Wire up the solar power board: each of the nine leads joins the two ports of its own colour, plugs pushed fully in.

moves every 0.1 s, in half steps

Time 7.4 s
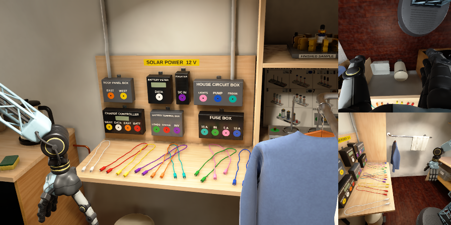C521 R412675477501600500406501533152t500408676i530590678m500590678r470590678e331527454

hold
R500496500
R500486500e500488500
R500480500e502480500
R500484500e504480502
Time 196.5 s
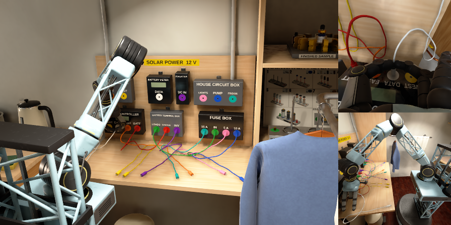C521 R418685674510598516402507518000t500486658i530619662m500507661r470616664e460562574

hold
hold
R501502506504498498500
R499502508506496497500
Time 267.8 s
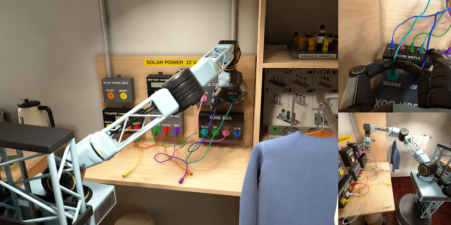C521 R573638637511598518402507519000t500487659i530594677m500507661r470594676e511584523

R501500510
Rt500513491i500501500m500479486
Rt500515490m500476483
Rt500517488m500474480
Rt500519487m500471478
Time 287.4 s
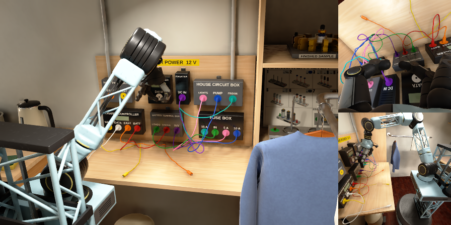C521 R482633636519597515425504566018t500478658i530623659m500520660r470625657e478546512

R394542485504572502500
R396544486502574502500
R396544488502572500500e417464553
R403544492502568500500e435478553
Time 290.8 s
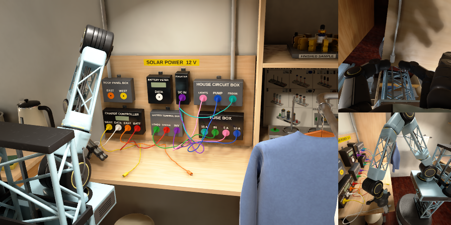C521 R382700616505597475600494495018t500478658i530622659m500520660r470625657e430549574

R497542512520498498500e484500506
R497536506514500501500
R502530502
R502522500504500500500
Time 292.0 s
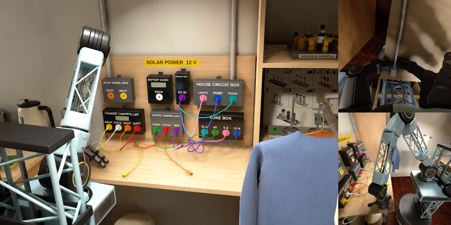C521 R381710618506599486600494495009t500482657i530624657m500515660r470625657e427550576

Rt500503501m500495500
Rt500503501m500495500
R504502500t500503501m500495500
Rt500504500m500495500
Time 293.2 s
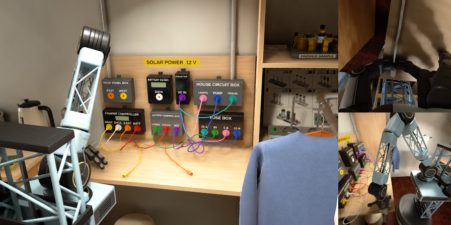C521 R382709618506599486600493495000t500488657i530614665m500506659r470614665e427550576

R500472500t500510495i500492505m500483490r500492505
R500460502t500508496i500492505m500487492r500492505
R500456504t500506497i500492505m500490494r500492505
R503460506t500503499i500493504m500494497r500493504e508484475
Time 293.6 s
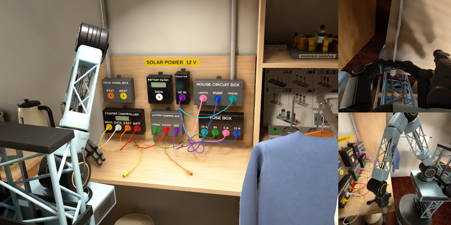C521 R382701619506599486600493495000t500488657i530605671m500506660r470605671e427546571

R502472504i500500499m500495498r500501500
R502486502t500503499i500506496r500506496
Ri500509495r500508495
Rm500493496
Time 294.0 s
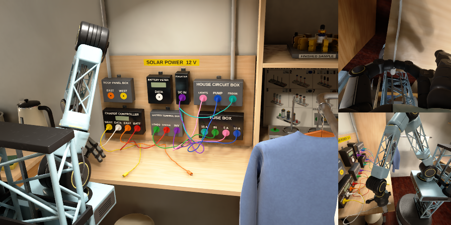C521 R382699619506599486600493495000t500487659i530610668m500507661r470609669e428545569

Rt500505497i500502499m500492495
R500498500m500491495r500500499
R506488499500494500500t500506496i500498501m500490494r500498501
R516474500500486502500i500497501r500497502
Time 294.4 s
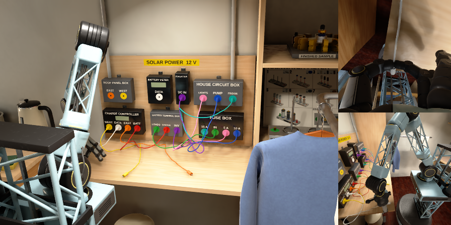C521 R382697619506599486600494498000t500487658i530610668m500507661r470609668e428544568

R530452503498472502500t500507496i500496502m500489493r500497502
R545436505496460502500i500496502m500488493r500496502e531478451
R555428506496446502500t500508495m500488492r500497502e536476442
R563430506496440504500i500499501m500487492r500499501e536478440
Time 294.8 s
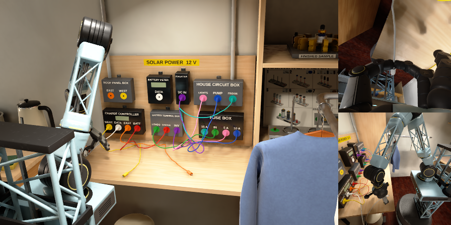C521 R392685620508599487596496528000t500487658i530606670m500507661r470606671e433540558

R567436507496436502500t500509495m500486491r500501500e533480444
R567442509496436502500i500501499e529484449
R567448509496436500500i500502499m500485490r500502499e527486451
R569450509496436500500t500510494m500484490r500502499e525488453
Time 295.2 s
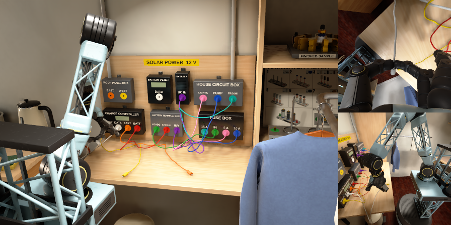C521 R405673622512599490574498567000t500488658i530607670m500506661r470607670e439536547

R567454509496436500500i500502499e523490453
R569454509496436500500t500507496i500502499m500488493r500502499e523490453
R569456507498436498500t500505497i500503498m500492495r500503498e524492455
R569458509498436498500t500503498i500505497m500494497r500504497e526494455
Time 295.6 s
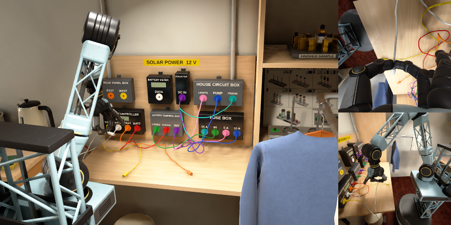C521 R419664623516598494538499593000t500487658i530610668m500507661r470610668e444534537

R565460511498436498500i500506496r500505496e528498457
R565462511498436498500i500505496r500505496e530502459
R567462511498436498500e536504460
R569462511498436498500t500505497i500502498m500492495r500503498e542508460
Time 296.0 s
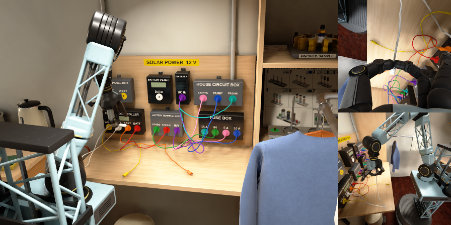C521 R433656626518598501494501600000t500487658i530615664m500507661r470615664e450534528

R568462513498436498500e550512461
R568464513498436496500t500506497i500500501m500491495r500500501e559518464
R570466515498436496500i500499501m500490494r500498501
R570468517498436496500t500507496i500498502r500497502
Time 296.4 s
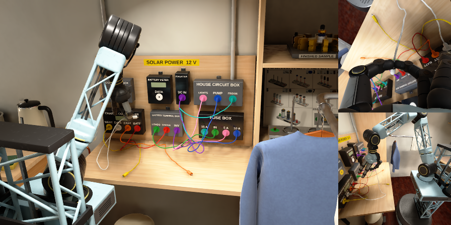C521 R447649629518598507451503587000t500487658i530615665m500507661r470615665e462538521

R570466519500438498500m500489493r500499500
R569466521500436496500t500507496i500498501m500488493r500499501e580546472
R573470523500436496500t500508496m500487492r500498501
R572472531500436496500t500508495i500498501
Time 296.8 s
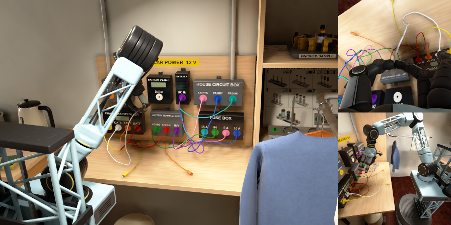C521 R461642633515598514418504557000t500487658i530613666m500507661r470613666e478547515

R577474540502438496500t500509495i500499501m500486491r500498502
R574478551501438494500i500498501r500499501
R565490562501450494500t500509494m500485490r500498501e562562532
R549500569502464496500t500510494i500498501m500484489
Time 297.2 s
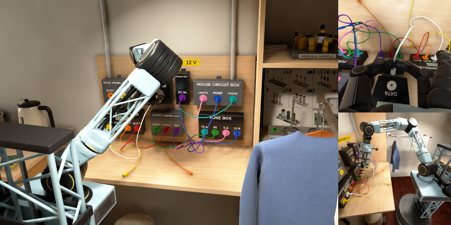C521 R475639644511597520403506522000t500488658i530610667m500507661r470611668e492559516

R530506559502482498500i500499501m500483489r500498501
R514506539i500499501m500484490
R504504518t500507496m500488493
R501502510t500505497i500501500m500492495r500501500
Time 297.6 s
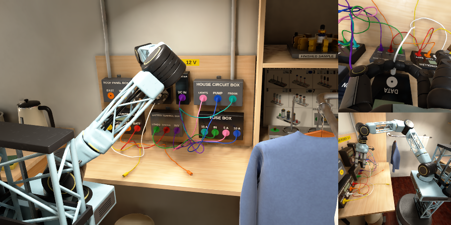C521 R478640651510597521402507517000t500488658i530610668m500507661r470609668e496564523

Rt500503498i500502499m500494496r500502499
Ri500503498r500503498
hold
R500500500i500502498m500493496r500502498
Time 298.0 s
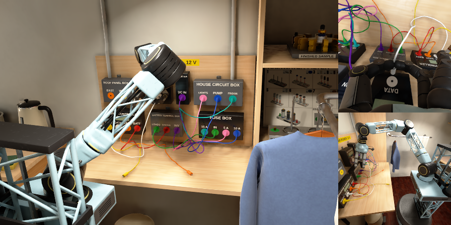C521 R478640651510597521402507517000t500487658i530613667m500507661r470612667e495564524

hold
hold
hold
hold
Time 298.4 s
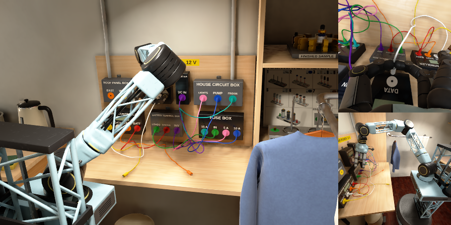C521 R478640651510597521402507517000t500487658i530613666m500507661r470613666e495564524

R501496512506500497500
R500492522512500497500
R501492526
R502494522506500499500
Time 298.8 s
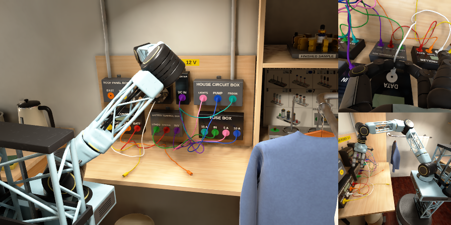C521 R478639655512596526402507517000t500487658i530613666m500507661r470613665e495564524

R504498520
R506500516e507510511
R505500514
R503500514
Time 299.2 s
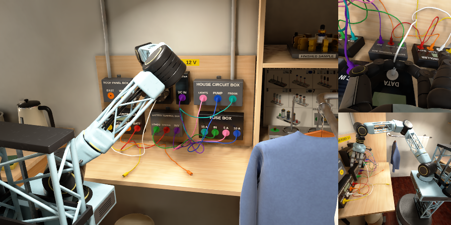C521 R479639659512596527402507518000t500487658i530613666m500507661r470613665e496565527

R501498510
Ri500501500r500501500
Rt500504498
Rt500505498m500492496
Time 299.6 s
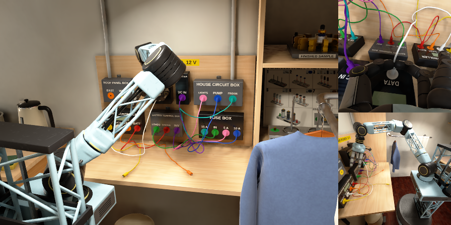C521 R479638659512596527402507518000t500487658i530615665m500507661r470614665e496565528

Rt500505497i500499501m500491495
Rt500506497i500500499m500490494
Rr500499500
Ri500500499m500489493
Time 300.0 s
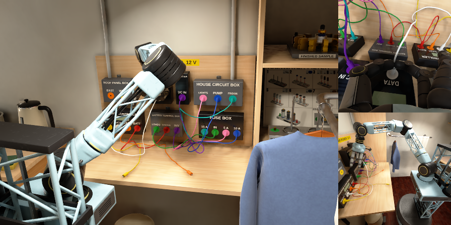C521 R479638659512595527402507518000t500487658i530614665m500507661r470613666e496565528

Rt500507496i500499501m500488493r500499500
R501500508m500487492r500500501
R501500514500498500500
R502500520500496500500t500508495i500498501m500486491r500498501
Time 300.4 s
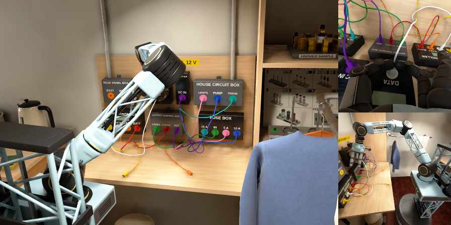C521 R479638660512596527402507517000t500487658i530613666m500507661r470614666e496565528

R502500520t500509495i500498501m500485491r500501499
R504500522t500508496m500487492
R502500518t500505498m500490495r500499500
R502498518t500503499i500502499m500493497r500499500
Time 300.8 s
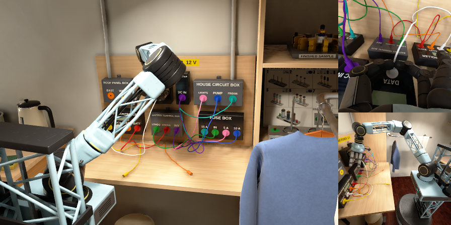C521 R480638661511596527402507516000t500487658i530611667m500507661r470613666e496566530

R502498518i500504498r500501499
hold
Rt500505497i500502498m500491495r500503498
hold
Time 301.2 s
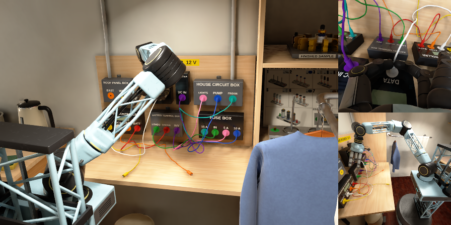C521 R480638662512596527402507516000t500485659i530615665m500508661r470615665e496566530

Rt500507496i500501499m500490494
Rt500508496i500500501m500489494r500499501
hold
Rt500509495i500497502m500488493
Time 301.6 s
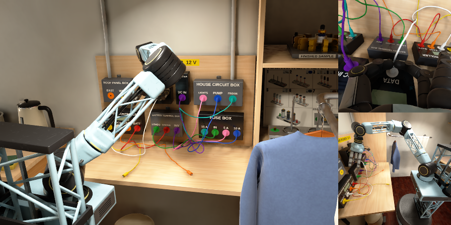C521 R480638662512596527402507516000t500485659i530615665m500508661r470615665e496566530

R501500508t500507496i500499500m500490494r500500499
R500500504t500501497i500505496m500499497r500505496
R498498502t500495499i500510492m500509499r500509493
R498498500t500493499i500510492m500511499
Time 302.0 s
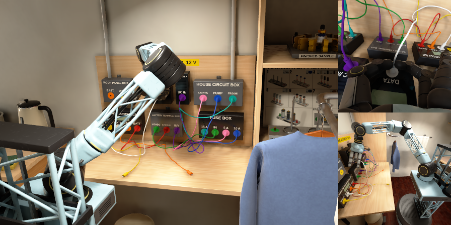C521 R480638662511595527402507516005t500483658i530620661m500511660r470620661e496566530

R497492494t500493500m500512500r500506495
R497484486m500506500
R495472474
R490464463t500500499e494484464
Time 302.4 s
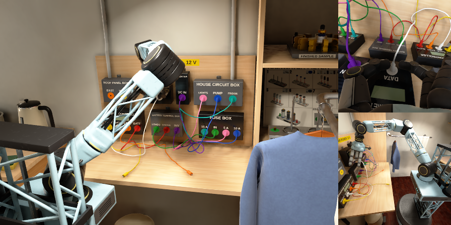C521 R479634659512595528402507516019t500478658i530624657m500520660r470624657e495564527

R482460442500512500500e482468446
R472456420500528502500t500501500e463448429
R465464411500548504500e438428426
R463482417500562504500e422424442
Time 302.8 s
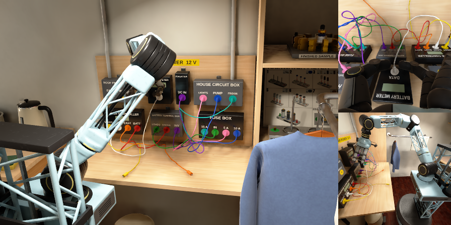C521 R473627643516595526408505538018t500478658i530624657m500520660r470624657e488555514

R467502431500572504500e412426463
R466510441500576502500e405432479
R470514447500576502500
R473520451500574502500
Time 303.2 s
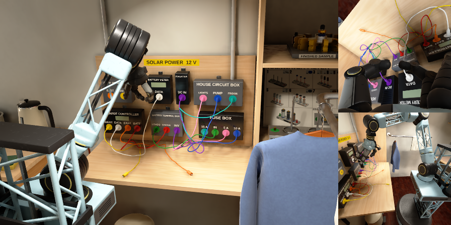C521 R467629631526595516439503579018t500479658i530624657m500520660r470624657e469541509

R475522452502574502500
R475524454502574502500e411458511
R473524456502576502500e419466518
R476528460500576502500e428474523
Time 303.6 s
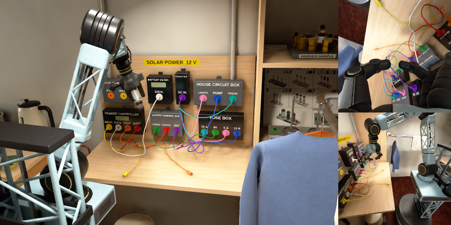C521 R462634622530595503487501599018t500479658i530624657m500520660r470624657e450532510

R474530460500574500500e436480525
R474530460502574500500e450488525
R476532462502574500500e466492524
R478532462502574500500e480496524
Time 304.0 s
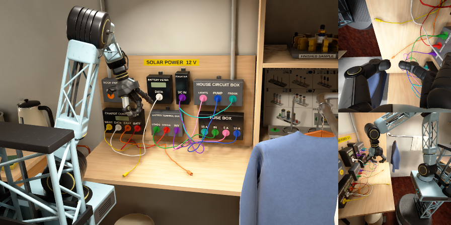C521 R457641614528595489539500592018t500479658i530624657m500520660r470624657e439528515

R476534464500574498500e490500523
R476536464500574498500e498502522
R476540464502574498500e502504520
R476540466502576498500
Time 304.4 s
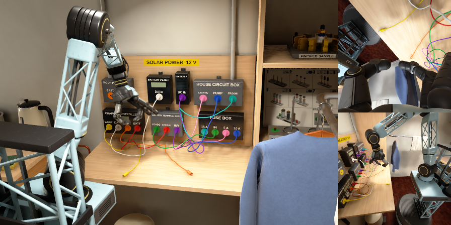C521 R452648606520595477579498561018t500479658i530624657m500520660r470624657e438528519

R476542466500576498500
R476546466500574498500
R479550468500574498500e513506513
R479554468502574498500e517508510
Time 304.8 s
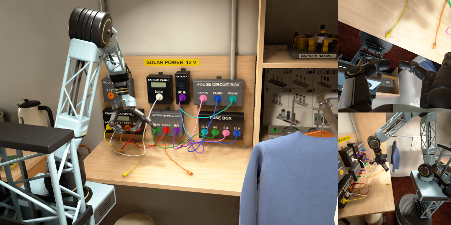C521 R447658600507595470599496512018t500479658i530624657m500520660r470624657e439529523

R479564470500574498500e524510514
R477572472500574498500e526512519
R480590482500566496500e544522536
R487612493500554496500e566536554
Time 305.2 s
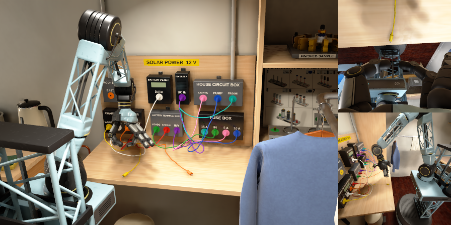C521 R443674595495595469593494464018t500479658i530624657m500520660r470624657e445532527

R494618505500534498500e575548569
R499610512e569552569
R501582514
R501554510
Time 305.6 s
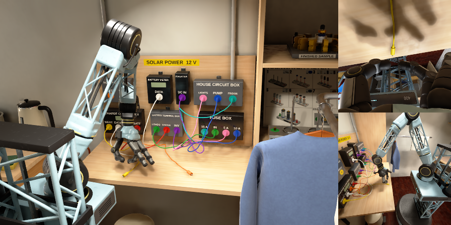C521 R442694597491595469589493455018t500479658i530625657m500520660r470624657e459542541

R503526506
R500512502
hold
R500502500500500500500
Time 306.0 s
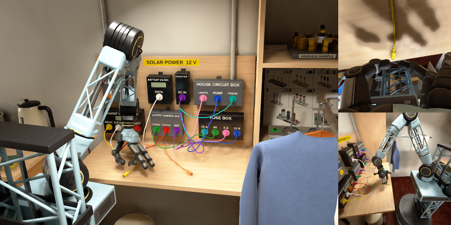C521 R443697598492595470589493455018t500479658i530625657m500520660r470624657e461544544

hold
hold
hold
R502500500
R502508504506500497500
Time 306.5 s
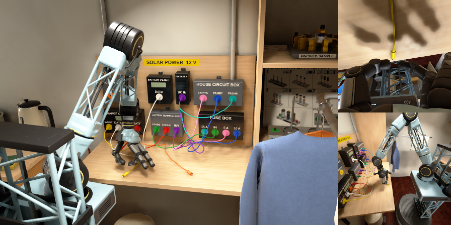C521 R443697598492595470589493455018t500479658i530625657m500520660r470624657e461544544

R505518508510498495500
R505532510517498490500
R505542514521498488500e487498509
R503542510519498490500
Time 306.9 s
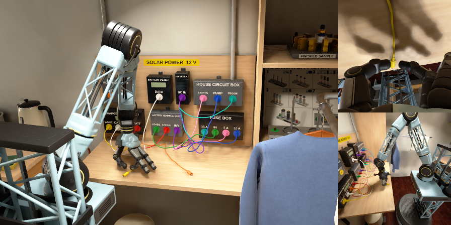C521 R444704600498598481589493455018t500479658i530625657m500520660r470624657e459544545

R501536506512498495500
R500528502506500497500
R500524500
R500514498
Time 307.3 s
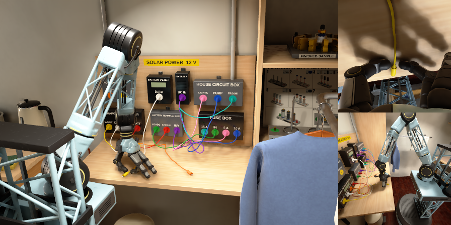C521 R444710601500599484589493455017t500479657i530625657m500520660r470624657e459545548

hold
Rt500502501m500497500
Rt500503501m500495500
hold
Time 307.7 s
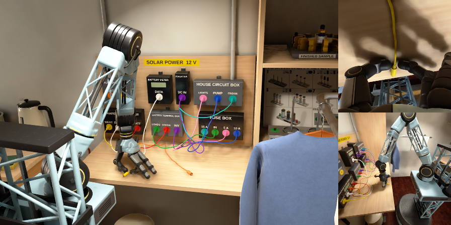C521 R444710601500599485589493455013t500481657i530625657m500517660r470624657e459545548

Rt500503501m500495500
Rt500503501m500495500
Rm500495500
Rt500503501m500495500
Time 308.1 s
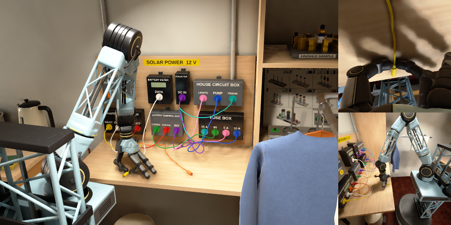C521 R444710601500599485589493455004t500484657i530625657m500511660r470624657e459545548

Rt500503501m500495500
Rt500503501m500496500
Rt500502499i500499500m500494497r500499501
Rt500510494i500496504m500482488r500494505
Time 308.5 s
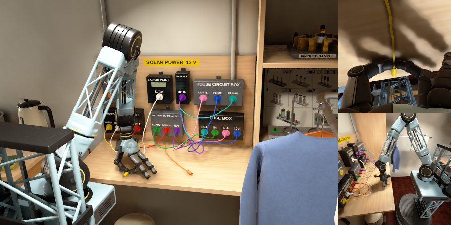C521 R444710601500599485589493455000t500485657i530624658m500509660r470624657e459545548

Rt500517489i500493506m500472479r500493506
R502496500t500519488i500492506m500470476r500492506
R500486500t500518489i500492506m500472478r500492506
R500472502t500516491i500492506m500476483r500492506
